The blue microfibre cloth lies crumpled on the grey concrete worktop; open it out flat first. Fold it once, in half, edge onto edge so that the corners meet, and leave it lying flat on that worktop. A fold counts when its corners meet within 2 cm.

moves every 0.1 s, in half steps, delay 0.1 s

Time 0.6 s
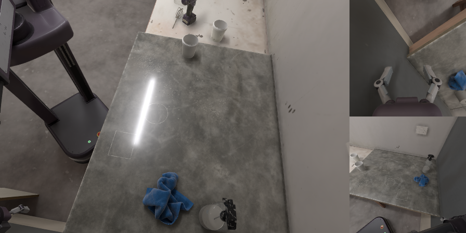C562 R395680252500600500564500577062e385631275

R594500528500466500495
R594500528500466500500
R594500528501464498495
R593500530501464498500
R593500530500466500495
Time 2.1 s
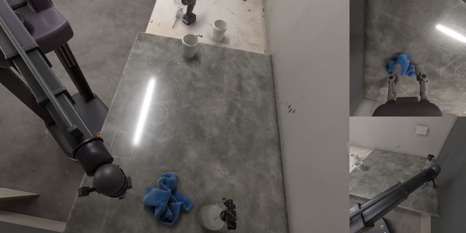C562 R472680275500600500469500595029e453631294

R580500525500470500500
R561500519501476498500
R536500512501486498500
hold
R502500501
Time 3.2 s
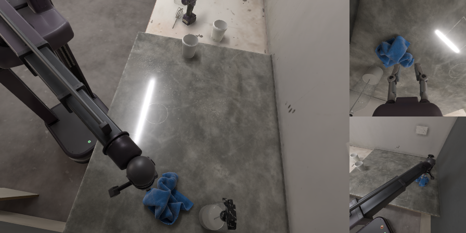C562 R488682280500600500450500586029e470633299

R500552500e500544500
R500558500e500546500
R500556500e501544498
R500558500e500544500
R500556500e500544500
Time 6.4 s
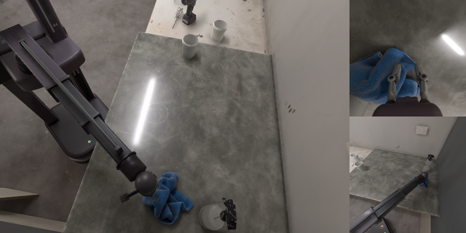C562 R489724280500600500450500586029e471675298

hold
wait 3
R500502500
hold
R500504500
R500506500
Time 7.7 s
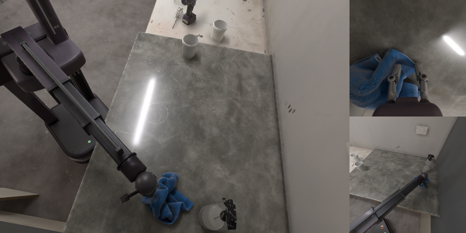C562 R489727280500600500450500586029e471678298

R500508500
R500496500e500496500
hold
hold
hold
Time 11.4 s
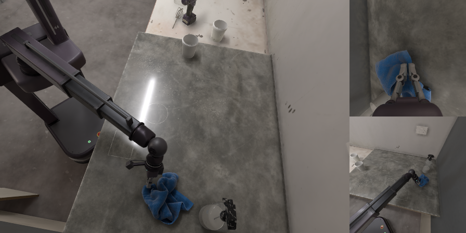C562 R489719285484582445483553583003e477679329

R498462516466514495500
R499460518464514494500
R498456520465514492500
R498456520465512492500
R498452520465510492500
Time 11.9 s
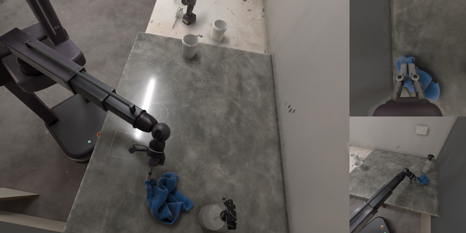C562 R489707291478559422498579561003e478679343

R500450523464510494500
R499446527464508496500
R500444529461506497500
R501440534463502500500
R502436538462502504500
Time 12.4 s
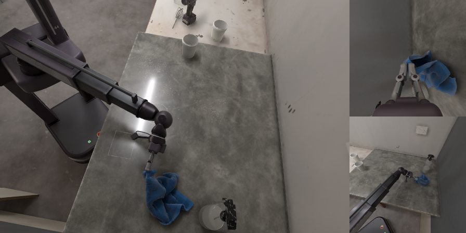C562 R489694298473531409506595531003e479679355

R505434541462500508500
R505434541464500511500
R505432543463500513500
R503434540464502511500
R503446534471502508500
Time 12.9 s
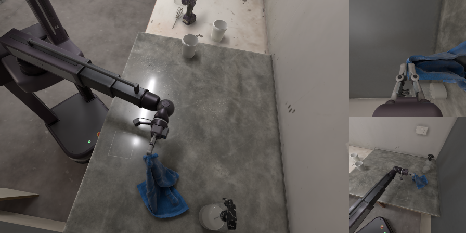C562 R490677309473496404499600496002e480679366

R504462524479500507500
R501478513488500505500
hold
hold
hold
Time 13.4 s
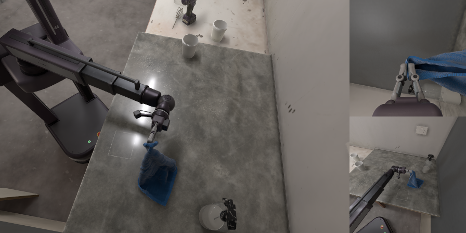C562 R490668315473479406494598480002e480679370

hold
hold
hold
hold
hold
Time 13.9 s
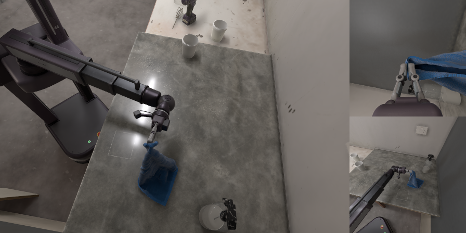C562 R490668314473479406494598480002e480679370

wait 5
R503486513491500502500
R506470531482500503500
R509456548475500508500
R511446559468500510500
R509440563464500511500
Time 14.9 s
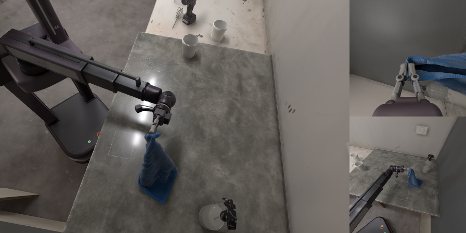C562 R492662322474465410490594467002e481679374

R510440561462500510500
R511444559462500510500
R511446559464500511500
R511448563464500511500
R511454572464500511500
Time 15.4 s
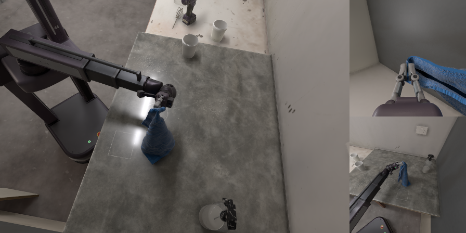C562 R495647339479435427482576438002e481679382

R514464583471500508500
R517474596478500506500
R517484602486500504500
R517490604491500502500
R517492604493500502500
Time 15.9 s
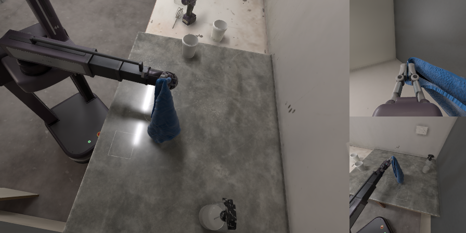C562 R499640364483421442478561424002e482679396

R519494603493500502500
R519494603
R517494602494500500500
R517492602493500502500
R518494600493502502500
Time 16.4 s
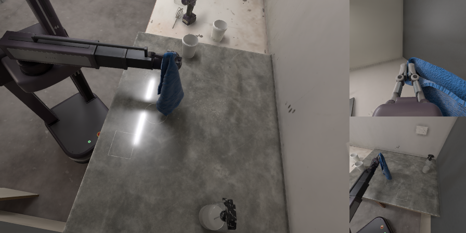C562 R504638393485417446478556421002e486679419

R519494603
R518494599494500500500
R515494581
R509496557496500501500
R506496529
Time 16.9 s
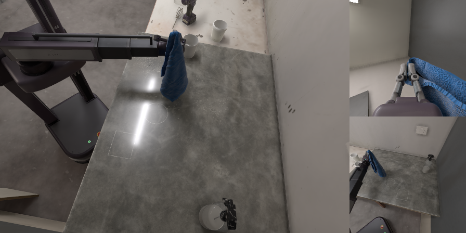C562 R508637418485415449477553418002e490679440

R502498509
hold
hold
hold
hold
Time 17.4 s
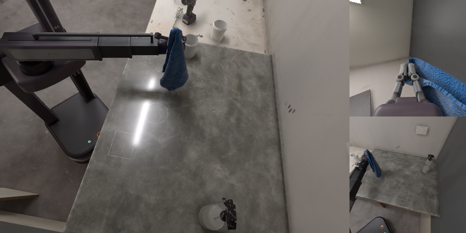C562 R508637420485415450476552418002e490679443

hold
hold
hold
hold
hold
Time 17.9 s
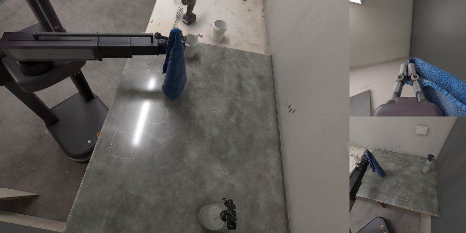C562 R509637420485415450476552418002e490679443

hold
hold
hold
hold
hold
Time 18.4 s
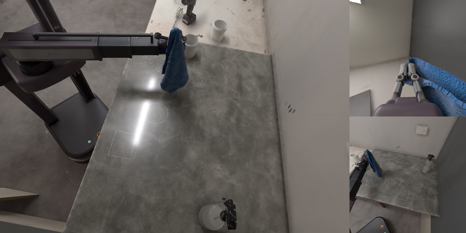C562 R509637420485415450476552418002e490679443

R504506493507500498500
R507514483516500496500
R509526474525498492500
R510536465532498490500
R513542460536500489500
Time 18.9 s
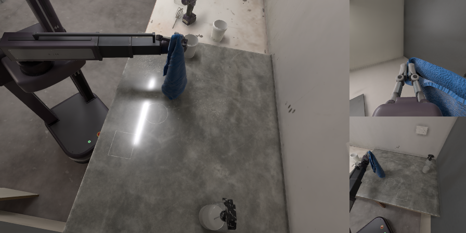C562 R510641416482423439479564426002e493679444

R514546456536500489500
R515550452536500489500
R514552450538500490500
R514556450538500490500
R516558449536500489500
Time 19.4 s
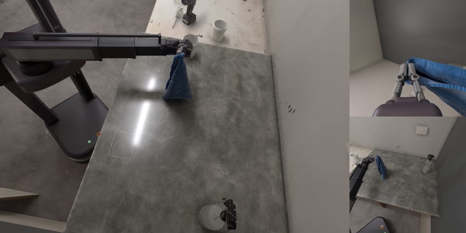C562 R514654403476449417487586451002e500679443

R518560445536500489500
R516560442536500489500
R517562440536500489500
R519564441538498490500
R519566439538498490500
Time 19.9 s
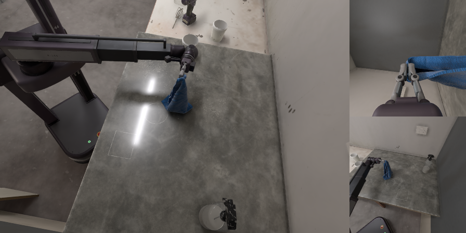C562 R518670388472482406496598482002e506679435

R517564440536500489500
R517564438536500489500
R517564438536500489500
R517564440536500489500
R517564440536500489500
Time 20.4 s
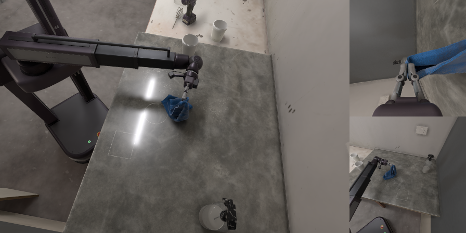C562 R523687371473517405506599516002e511679421

R517562440536500489500
R516560442536498489500
R516558444536498489500
R515556446536500489500
R515554448538500490500
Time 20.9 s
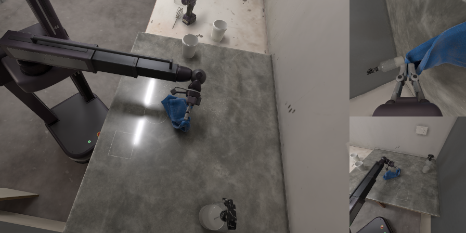C562 R528703355476550416515587547002e514679402

R514552450536500489500
R512548451536500489500
R511546453536500489500
R512542458536500489500
R511538460536500489500
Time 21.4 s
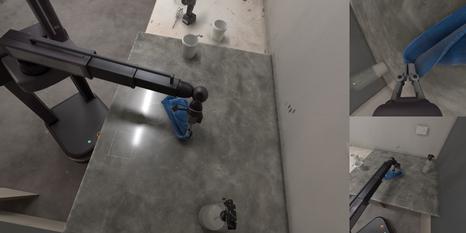C562 R531716342482577438523564573002e515678381

R511534453536498491500
R514532444536498491500
R520528429534500489500
R523522417532500490500
R519514424527500493500
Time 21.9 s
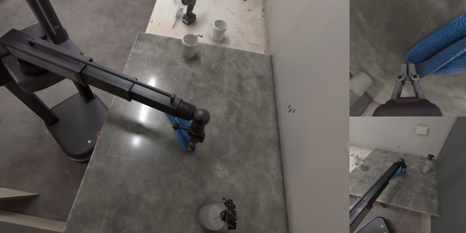C562 R535724328490593464526538589002e516679356

R515508446518500495500
R508502473509500496500
R503500490502500499522
hold
hold
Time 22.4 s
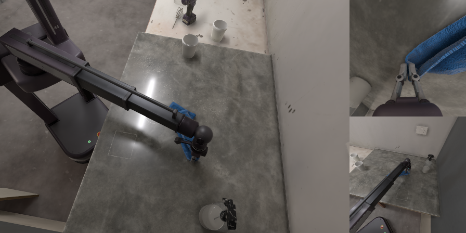C562 R538726316494597478528523593006e519678339

hold
hold
hold
hold
hold
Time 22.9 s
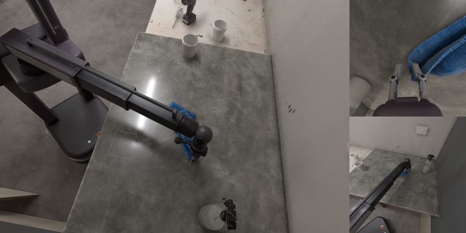C562 R538726316494597478528523593023e518678339

R500496500
R500482500e499484504
R499466502e501466504
R499456502e501458504
R498456501e499458502
R498468499e499468502
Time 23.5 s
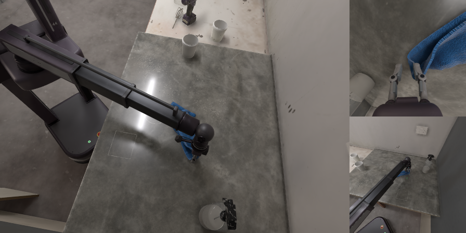C562 R538720316494597478528523593024e519672339

R500484500e500484500
hold
hold
hold
hold
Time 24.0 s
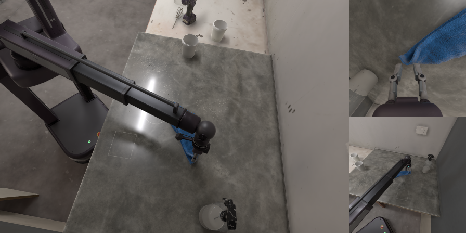C562 R538716316494597478528523593024e518668339

hold
hold
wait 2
R494500513501508498500
R490502528503516497500
R483502545504522493500
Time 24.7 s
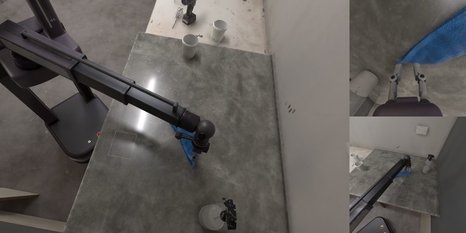C562 R537716318494597478532523592024e518668340

R478502556505528491500
R476502564506532493500
R478502564506534493500
R478502562507534491500
R476502562506532493500
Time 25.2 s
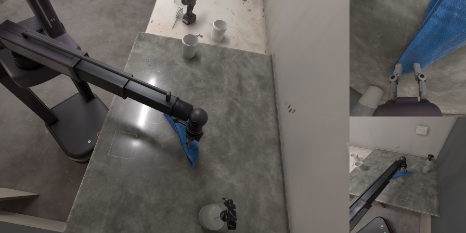C562 R531716334496599484558515580024e512668351

R476502564508532494500
R478502562508532494500
R477502560508532494500
R476502562507532496500
R478502564507534496500
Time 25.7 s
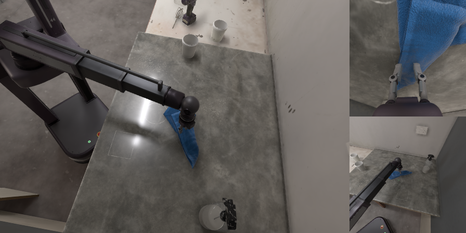C562 R525717351498600492580507560024e504668363

R476500562507534496500
R476500562507532496500
R479500561507532498500
R482500549506526500500
R486500534504518499500
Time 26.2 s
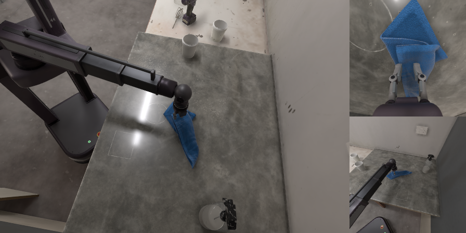C562 R519717368499600498594501533024e496668376

R493500517502510499500
hold
hold
hold
R500502500
R500510500e500510500
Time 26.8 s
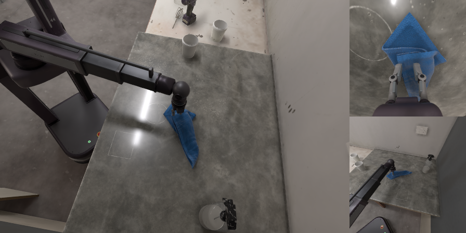C562 R518717371500600500596500527024e494668379

R500524500e500524500
R500534500e500534500
R500532500e500532500
R500518500e500520500
R500506500
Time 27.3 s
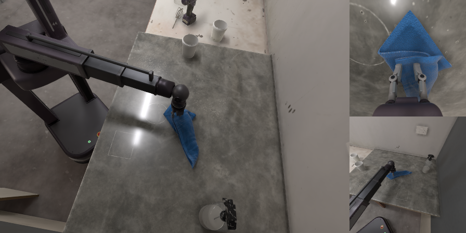C562 R518723371500600500596500527024e494674379

hold
hold
R500500500500500500490
hold
hold
R500500500500500500492
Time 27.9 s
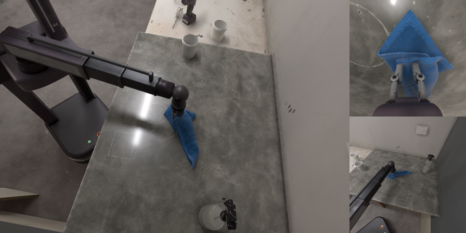C562 R518724371500600500596500527015e494675379

R500500500500500500493
hold
hold
hold
R501500498500500500495
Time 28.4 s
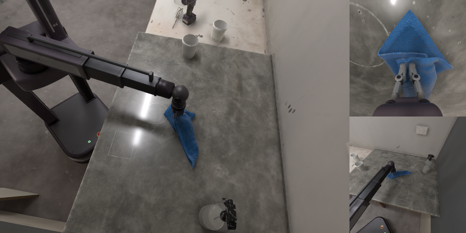C562 R518724371500600500596500527005e494675379

hold
R500500500
hold
hold
hold
R506500500495502505500
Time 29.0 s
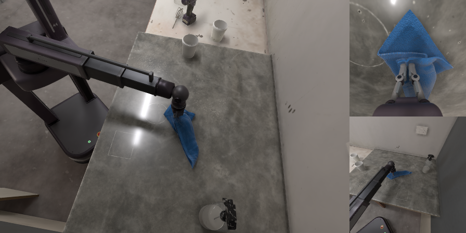C562 R518724371500600500596500527003e494675379

R513498499487504509500
R521496498480506513500
R526492497474508518500
R528490497470510519500
R527486499470510519500
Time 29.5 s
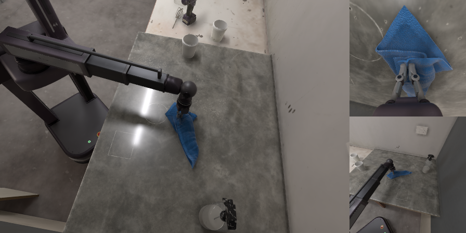C562 R523723370488598484597515521003e502675384

R525482499470510519500
R526476497470510517500
R528474497470508517500
R528470497469508516500
R530468498469508516500
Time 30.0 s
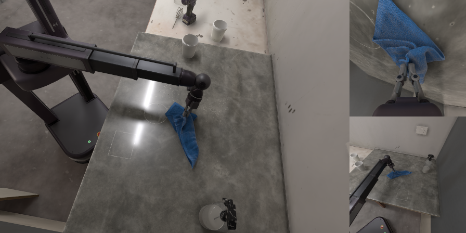C562 R530717370471587459594534505003e518675394

R535466495469510514500
R548468493469514508500
R561472490470518502500
R575484486477520494500
R580498483485522486500
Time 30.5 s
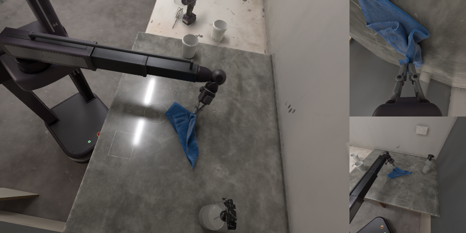C562 R541709369459571443590540485003e536675401

R575512484496520478500
R566522485505518474500
R549530489514516473500
R536534491522512473500
R526532495524508473500
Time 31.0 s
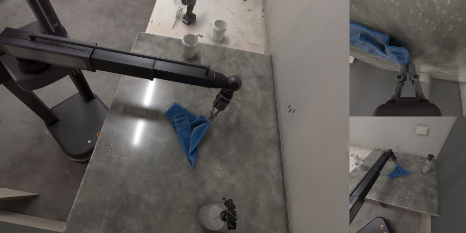C562 R560714364464580451592521467003e553675394

R524530494526508474500
R523526492525508476500
R523522492525508476500
R522520494527508476500
R523516492527510476500
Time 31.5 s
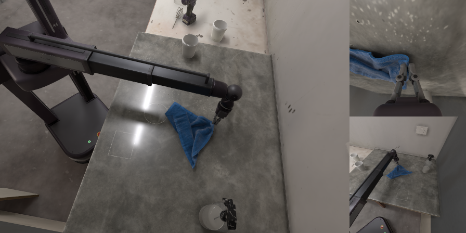C562 R567721362481595474593508463003e552675383

R523512492527510476500
R521508491527510478500
R518504495521508483500
R513500497516504488500
R507500498508502494500
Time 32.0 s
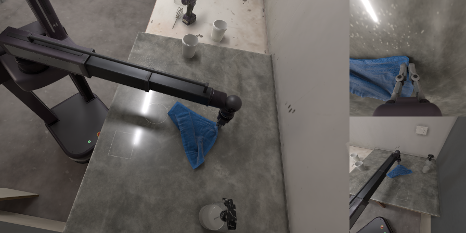C562 R573724361498600498590501457003e550675370

R502500499503502497521
R500500500
hold
hold
hold
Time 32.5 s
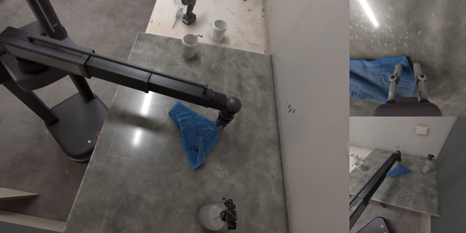C562 R573724360500600500590500456024e549675368

hold
R500494500
R500482500e502482501
R500468500e502470501
R500464500e502464501
R500472500e502472501
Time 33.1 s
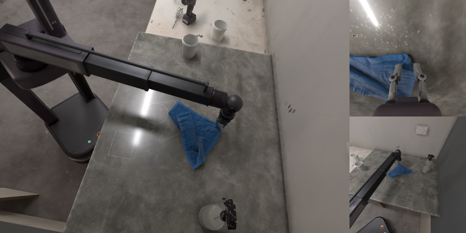C562 R573719360500600500590500456024e549671368

hold
R500498500
hold
hold
R498498501500498500500
R484498504500492500500
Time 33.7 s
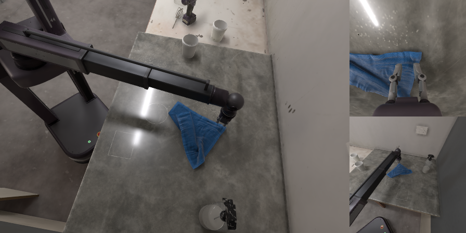C562 R573717360500600500590500456024e549668368

R467500507500486500500
R445500512500478500500
R431500516500472500500
R425498516500468500500
R425498516499468502500
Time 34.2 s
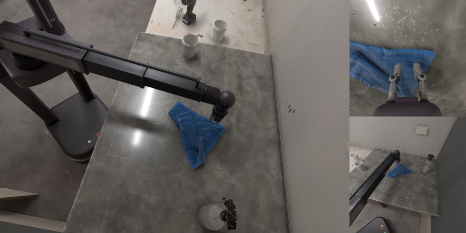C562 R562717363500600500596500471024e538668371

R425500516499468502500
R424500518500468500500
R424500518500468500500
R427500517500468500500
R427500517500468500500
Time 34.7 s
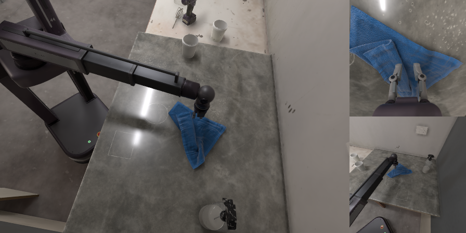C562 R542717368500600500600500501024e517668376

R427500517500470500500
R440500512499474502500
R458500509499482502500
R480500505500490500500
hold
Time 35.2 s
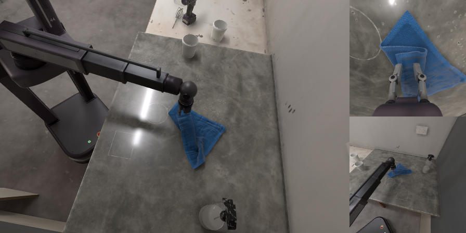C562 R525717372500600500597500526024e501668380

hold
hold
R500502500
R500510500e500510500
R500526500e500526500
